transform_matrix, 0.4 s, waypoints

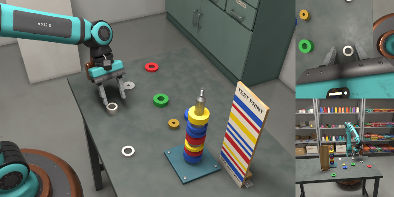R 465 -69 65, 0 -45 -89, -100 0 0, 57. Camera 119 -851 812, 39 64 -66, 85 -52 1
matrix: 0.001 -1.000 -0.001 0.465 -0.891 0.000 -0.454 -0.069 0.454 0.001 -0.891 0.065; gripper: 0.057

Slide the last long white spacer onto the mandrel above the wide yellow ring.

matrix: 0.003 -1.000 0.002 0.459 -0.892 -0.003 -0.453 -0.052 0.453 -0.001 -0.892 0.055
